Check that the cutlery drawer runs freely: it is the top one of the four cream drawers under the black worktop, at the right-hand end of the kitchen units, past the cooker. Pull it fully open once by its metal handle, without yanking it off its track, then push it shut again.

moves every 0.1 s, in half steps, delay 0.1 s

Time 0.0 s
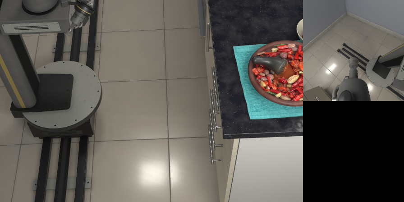C554 R411806542439563452430486570040e389717606

hold
B500495500
B500482500
B500466500
B501455500
B501451500
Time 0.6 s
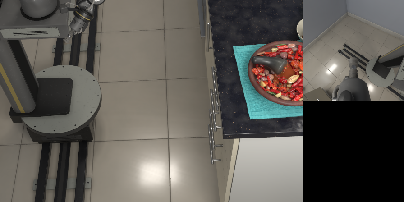C554 R410806532439563452430486570040e389717598

B500454500
B500464500
B501481500
hold
hold
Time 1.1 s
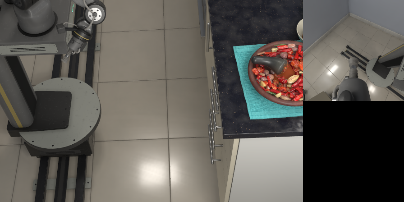C554 R411806512439564452430486570040e390717577

hold
hold
hold
hold
hold
R511504500502498494500
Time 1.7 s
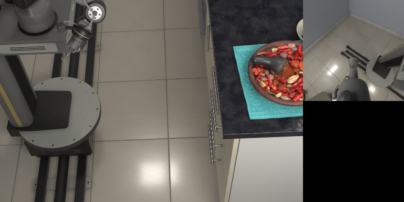C554 R411806513439563452430486570040e389717578

R523508501505494489500
R534510501508490481500
R543512500512488477500
R548516500514486471500
R552518499513486468500
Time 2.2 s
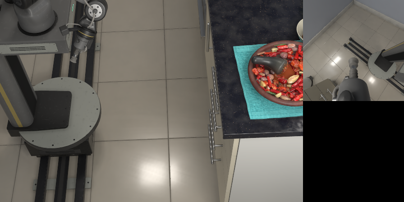C554 R419809513454575453423492563040e389717578

R554516500513486468500
R554518500515484467500
R552518499515484467500
R552516499515484467500
R556518501515484467500
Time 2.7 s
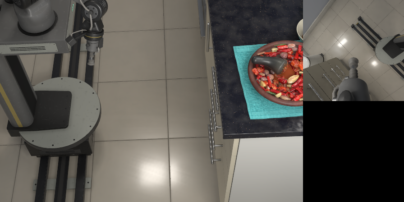C554 R434814514485591461415509552040e387716578

R558520502515482469500
R560522501515482469500
R566522501516480470500
R574526500514478471500
R582530501514478471500
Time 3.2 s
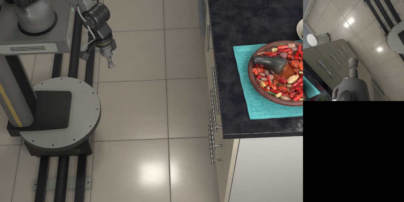C554 R451820514517595475412527539040e389718572

R592532501512476475500
R600534499509474478500
R603538501506476485500
R605538502502476490500
R607538502497476492500
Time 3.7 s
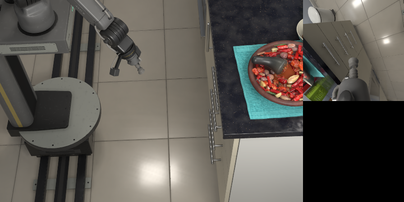C554 R477829514539591489411540522040e397728555

R603538501493476491500
R604540503491476485500
R605540502489476480500
R603540501486476477500
R599540501484478476500
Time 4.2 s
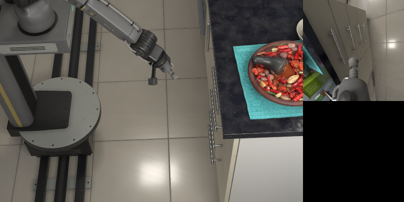C554 R506839514553585493415553499040e412745544

R588534501483480478500
R573528501483484482500
R551522501488490487500
R536516502490492492500
R519508501
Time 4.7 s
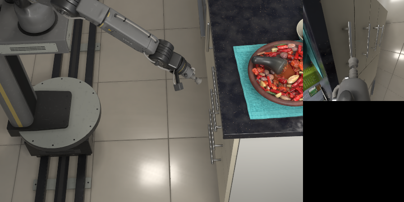C554 R526847514567574491426564479040e422761539

R508504501
R502502501499500497500
hold
R500500500
hold
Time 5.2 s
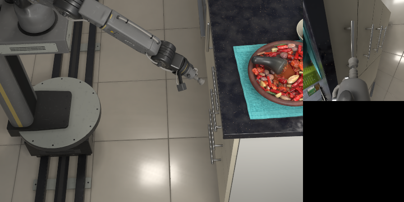C554 R528848514568573491428565477040e424764539

R502500501
R516504502500500496500
R535510504499500491500
R550518503500500489500
R555524503500500489500
R549528502
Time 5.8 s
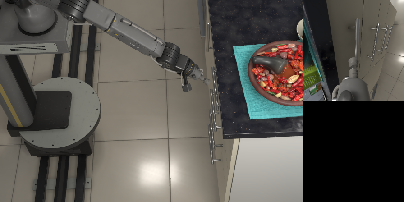C554 R535850515572569491431569477040e427770539

R540528501
R532526500
R526526500
R520522499
R514520502
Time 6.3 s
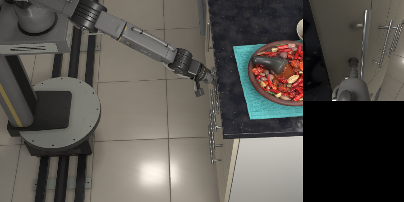C554 R545857515573567491433570477040e434784541

R511518500
R507518499501500498500
R506514500
R504510502
R502506501
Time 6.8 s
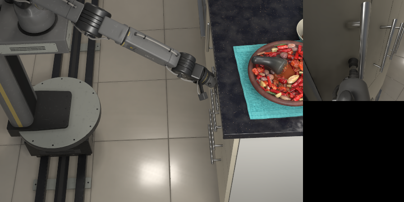C554 R548862515574567491433571477040e436791543

hold
hold
R496506500500500504500
R487508501501500509500
R470510501500500515500
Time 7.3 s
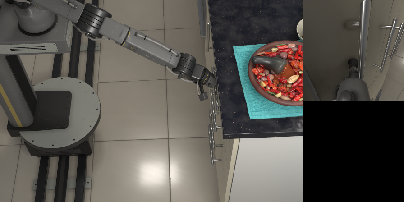C554 R548863515573567491433570477040e437792543

R452514502501500520500
R430520502499500523500
R410520503499500528500
R398520502499502528500
R392516501498502525500
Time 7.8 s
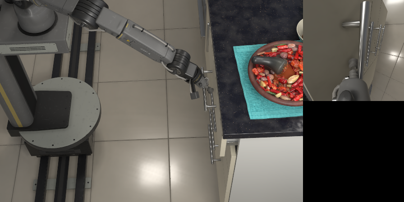C554 R535864515559580491420556476040e434779543

R385514501500502522500
R385512501498502514500
R387510502498502510500
R385510501498502506500
R385508501497502503500
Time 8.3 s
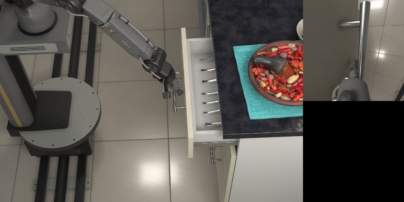C554 R506866515545589488412542477040e425760542

R385508501
R387508502498502504500
R387508502
R387508502498500504500
R385506501498500504500
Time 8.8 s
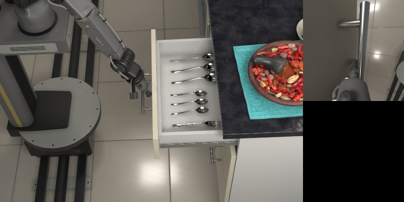C554 R477866515542589485411539477040e413748541

R385506501e443476486
R388506500499502502500e440480482
R396506501
R409506502499500502500
R422506501
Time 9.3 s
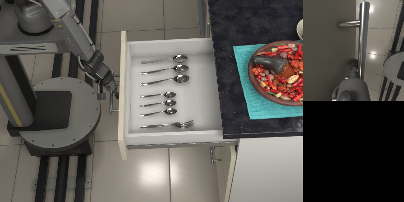C554 R448866515540590484409536477040e399741539

R433504501
R444504501502500501500
R454504501
R468504500
R474504500
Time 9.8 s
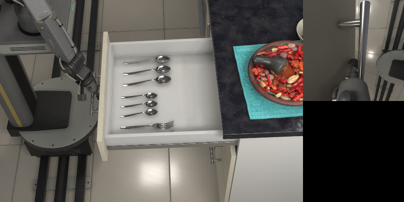C554 R432867516538591484409534477040e389738537

R478504500
R483504500
hold
hold
R503496499
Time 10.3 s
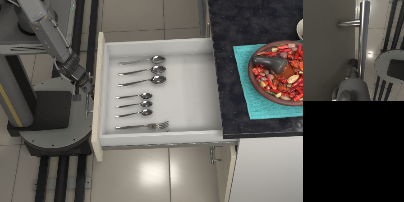C554 R428867516538591484409534477040e387738536

R513488499
R530480499
R550476499499500497500
R569476500
R581480498499500497500
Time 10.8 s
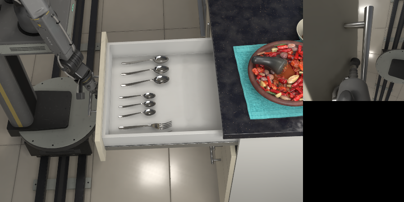C554 R433863515539591484409535477040e388736539

R596488498500500496500
R607494498
R613496498502500496500
R610496499502500496500
R610496499502500496500
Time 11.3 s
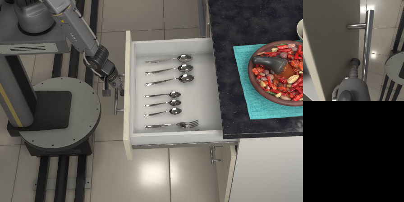C554 R459861515540590485410537477040e402739541

R612498500502498496500
R612498500502498496500
R610498499502500496500
R610496499502500494500e551542508
R612496500502498494500
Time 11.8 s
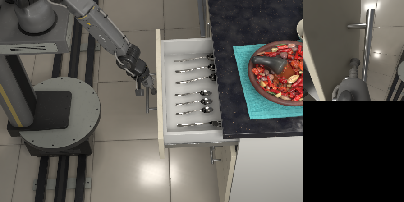C554 R488861515543590487411539477040e415749542

R611496502502498494500
R610498501503498493500
R610498499501498487500
R608498499501500481500
R601496500501500477500
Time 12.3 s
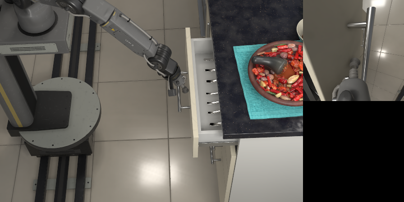C554 R517861515548587490414545477040e428764542

R588498501500500474500
R574498500500500474500
R561500499499500476500
R550500499498500478500
R541500499499500480500
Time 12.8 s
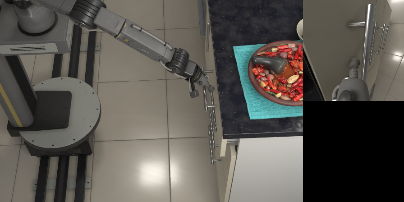C554 R539861515567574491426563477040e434781542

R532498500501500487500
R526498500500500494500
R517502500
R511502500
hold
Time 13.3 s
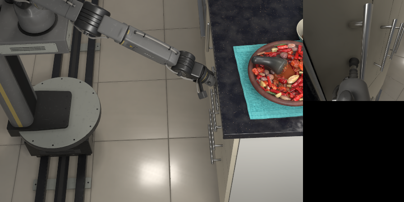C554 R548861516574567491433571477040e436790542

R503500499
hold
hold
R496496500
R491490501
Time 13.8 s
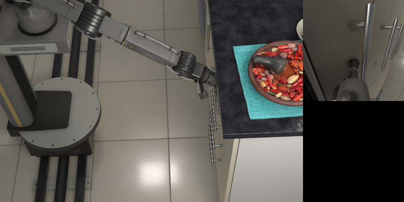C554 R549861515574567491433571477040e436791543

R487484501
R483482500
R477480499
R474476500
R466468499
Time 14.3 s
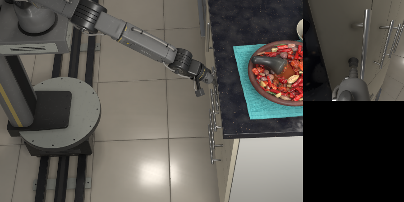C554 R544856515574567491433571477040e433783541

R457464500500500504500
R446458500501500513500
R436456502502498522500
R428454501500498526500
R426454500499500528500
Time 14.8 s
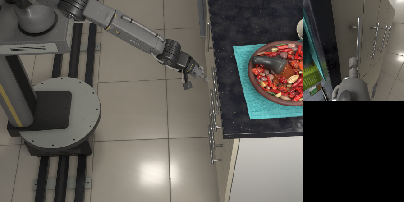C554 R531846516568573491428565477040e425765540

R428454501502500527500e471430525
R430456502501500524500e468438521
R437462500501500520500e467450517
R446468500500500515500
R461476501502500512500
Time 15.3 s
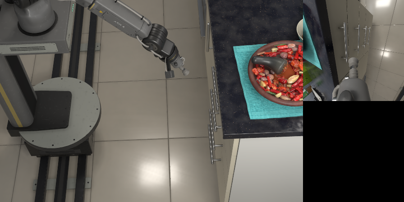C554 R512834516551586491415548477040e416747545

R472484499501500509500
R487492501
hold
R500500500
hold
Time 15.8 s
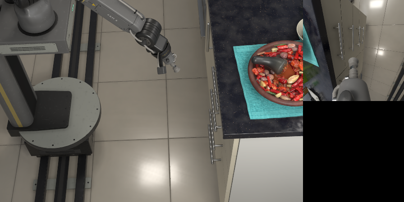C554 R505830516545589491412542477040e412742547

hold
hold
hold
hold
hold
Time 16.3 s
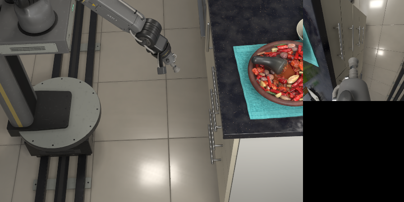C554 R505830516545589491412542477040e412742547

hold
hold
hold
hold
hold
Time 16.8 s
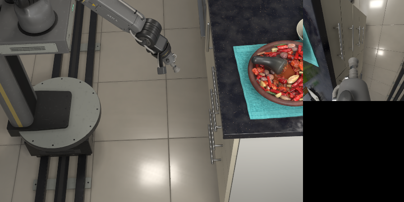C554 R505830516545589491412542477040e412742547

done
